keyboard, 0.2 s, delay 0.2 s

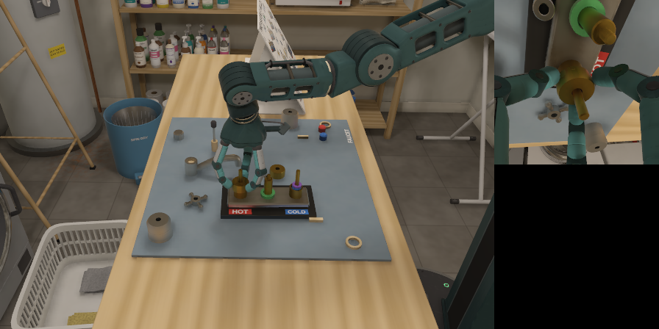R -10 608 753, -6 97 -23, -24 -24 -94, 37, tips 0 -28 152, 23 13 152, -23 13 152. Base. Camera 680, 0 60 80, 100 -1 0

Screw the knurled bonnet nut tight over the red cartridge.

> a1 q23 x2
